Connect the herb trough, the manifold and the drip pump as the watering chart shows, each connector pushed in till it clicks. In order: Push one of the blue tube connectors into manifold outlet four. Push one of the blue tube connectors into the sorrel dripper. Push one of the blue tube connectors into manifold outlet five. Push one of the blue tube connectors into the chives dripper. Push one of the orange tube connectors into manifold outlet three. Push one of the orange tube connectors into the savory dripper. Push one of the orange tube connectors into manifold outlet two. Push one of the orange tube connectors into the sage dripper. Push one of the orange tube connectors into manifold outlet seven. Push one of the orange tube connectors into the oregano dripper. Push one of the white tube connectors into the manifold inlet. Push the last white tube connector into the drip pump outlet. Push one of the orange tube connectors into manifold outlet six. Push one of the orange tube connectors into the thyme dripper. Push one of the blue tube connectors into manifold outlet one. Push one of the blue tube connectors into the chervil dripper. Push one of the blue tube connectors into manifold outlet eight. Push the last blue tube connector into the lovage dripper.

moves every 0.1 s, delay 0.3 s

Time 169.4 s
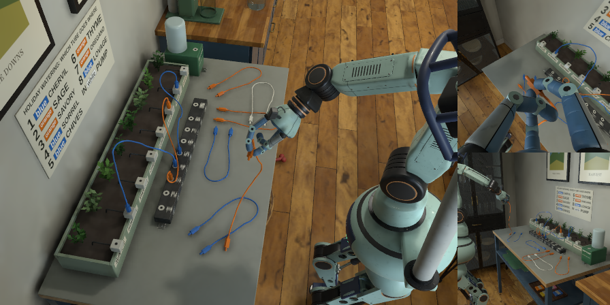C551 R520712435429561465472521594017t500527605i511503644m489501644e633640419

R495437519512503515500
R493440516512502514500
R485450499510496513500
R477466479509488510500
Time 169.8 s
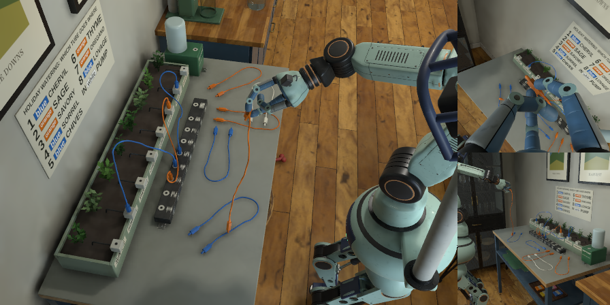C551 R518684444414547478475498597016t500527605i511503644m489501644e643643411

R473493462505483505500
R472516451501481501500
R473527445500480499500
R473529444500480498500
